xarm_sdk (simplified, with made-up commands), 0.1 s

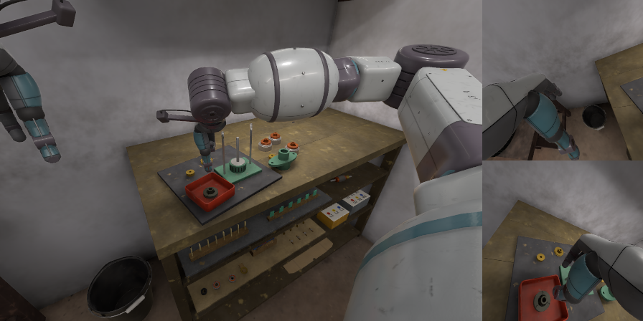R 644 -432 116, 0 -2 -100, 73 -69 1, 31, tips 22 22 153, 21 94 155, 9 54 92. L 721 -109 283, 0 0 -100, -100 0 0, 119, tips 22 14 152, 30 -130 154, 6 -130 154. Camera 234 -71 447, 52 -67 -53, -79 -61 0
right.set_servo_cartesian([643.5, -431.5, 116.2, 179.2, 0.5, 46.6])
right.set_gripper_position(223)
right.move_thumb(21.8, 22.4, 152.8)
right.move_index(21.4, 93.7, 154.6)
right.move_middle(8.5, 54.3, 92.2)
left.set_servo_cartesian([721.4, -109.2, 282.6, -180.0, 0.0, -90.0])
left.set_gripper_position(850)
left.move_thumb(21.5, 13.6, 151.9)
left.move_index(29.9, -129.7, 153.6)
left.move_middle(5.8, -130.2, 154.5)

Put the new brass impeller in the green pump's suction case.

right.set_servo_cartesian([668.5, -453.0, 108.5, 178.9, 0.0, 55.2])
right.set_gripper_position(227)
right.move_thumb(22.1, 22.3, 152.8)
right.move_index(21.1, 93.7, 154.6)
right.move_middle(8.5, 54.4, 92.6)
left.set_servo_cartesian([721.3, -109.3, 282.5, -180.0, 0.0, -90.0])
